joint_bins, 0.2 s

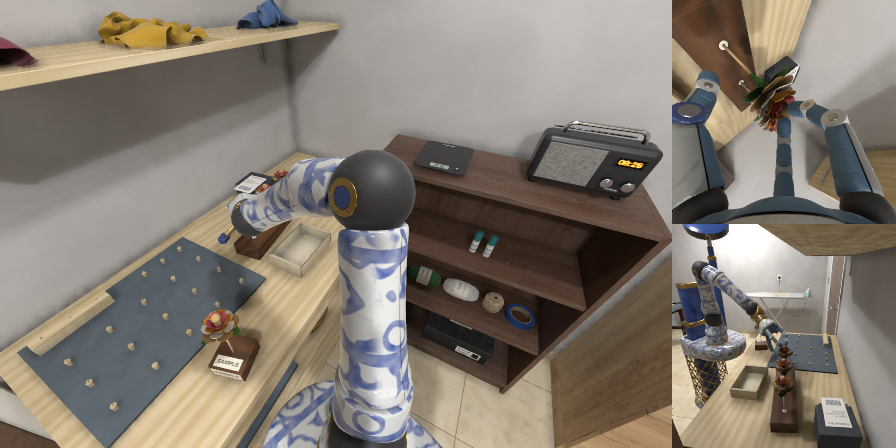R joints 48 23 51 116 -124 27 113, 661 -95 1034, 84 -24 -48, 49 -3 87, 57, tips 0 -82 146, 12 7 147, -12 7 147. Torso joints 470. Base. Camera 6 98 1503, 60 -48 -65, -62 -78 0

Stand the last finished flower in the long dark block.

127 129 127 127 129 128 127 102 128 128 128 128 128 128 128 128 128 128 128 128 128
